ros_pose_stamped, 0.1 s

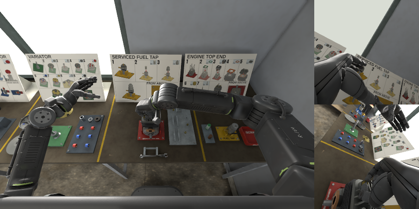R 431 57 183, 0 0 -100, 42 91 0, 0, tips 15 30 90, 15 49 92, 5 36 60, -8 33 54, -18 33 48. L 504 256 298, 38 -90 -22, -92 -35 -17, 81, tips 13 10 103, 18 -89 104, 3 -89 105, -11 -90 102, -24 -88 86. Base. Head 0 53. Camera 128 1 676, 60 0 -80, 0 -100 0
right_pose: {position: {x: 0.4310, y: 0.0566, z: 0.1825}, orientation: {x: -0.216, y: -0.976, z: -0.001, w: 0.000}}
right_gripper: {position: 0.0002}
right_thumb: {thumb_x: 0.0150, thumb_y: 0.0297, thumb_z: 0.0898}
right_index: {index_x: 0.0152, index_y: 0.0486, index_z: 0.0921}
right_middle: {middle_x: 0.0055, middle_y: 0.0363, middle_z: 0.0598}
right_ring: {ring_x: -0.0079, ring_y: 0.0332, ring_z: 0.0541}
right_little: {little_x: -0.0178, little_y: 0.0325, little_z: 0.0478}
left_pose: {position: {x: 0.5043, y: 0.2558, z: 0.2983}, orientation: {x: 0.611, y: -0.487, z: 0.547, w: 0.300}}
left_gripper: {position: 0.0806}
left_thumb: {thumb_x: 0.0126, thumb_y: 0.0103, thumb_z: 0.1033}
left_index: {index_x: 0.0178, index_y: -0.0890, index_z: 0.1043}
left_middle: {middle_x: 0.0033, middle_y: -0.0895, middle_z: 0.1053}
left_ring: {ring_x: -0.0106, ring_y: -0.0901, ring_z: 0.1021}
left_little: {little_x: -0.0236, little_y: -0.0879, little_z: 0.0857}
base: {forward: 0.0000, left: 0.0000, turn_left: 0.000}
head: {pan: -0.001, tilt: 0.921}

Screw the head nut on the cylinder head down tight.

right_pose: {position: {x: 0.4307, y: 0.0563, z: 0.1824}, orientation: {x: -0.216, y: -0.976, z: -0.001, w: 0.000}}
right_gripper: {position: 0.0062}
right_thumb: {thumb_x: 0.0166, thumb_y: 0.0261, thumb_z: 0.0893}
right_index: {index_x: 0.0150, index_y: 0.0533, index_z: 0.0919}
right_middle: {middle_x: 0.0055, middle_y: 0.0363, middle_z: 0.0599}
right_ring: {ring_x: -0.0080, ring_y: 0.0333, ring_z: 0.0534}
right_little: {little_x: -0.0177, little_y: 0.0325, little_z: 0.0478}
left_pose: {position: {x: 0.5041, y: 0.2556, z: 0.2985}, orientation: {x: 0.611, y: -0.488, z: 0.548, w: 0.299}}
